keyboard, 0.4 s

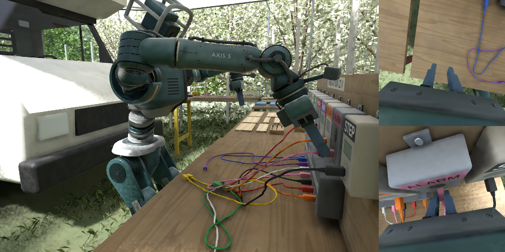R 275 150 519, 47 86 -17, -35 1 -94, 14. L 277 136 1379, 19 98 -7, -35 0 -94, 28. Base. Camera 368, 0 18 98, 100 2 0

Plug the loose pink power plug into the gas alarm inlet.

R> d2 s1 z14 B 0 0 -0.1
